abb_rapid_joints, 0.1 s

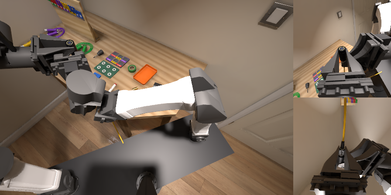R joints 69 16 95 -47 158 -17, 383 82 400, 99 -1 17, 0 99 12, 17. L joints 8 10 68 75 17 107, 377 79 458, -1 -97 -26, -98 5 -17, 22. Camera 16 -23 689, 46 -17 -87, -35 -94 0
T_ROB_R: MoveAbsJ [68.7,15.5,95.4,-46.8,157.5,-17.3], vmax, fine, tool0;
T_ROB_R: g_MoveTo 16.9;
T_ROB_L: MoveAbsJ [7.9,10.4,68.2,75.4,16.8,107.0], vmax, fine, tool0;
T_ROB_L: g_MoveTo 21.9;

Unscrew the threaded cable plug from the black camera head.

T_ROB_R: MoveAbsJ [68.7,15.6,95.4,-47.1,157.6,-17.5], vmax, fine, tool0;
T_ROB_R: g_MoveTo 13.1;
T_ROB_L: g_MoveTo 11.9;
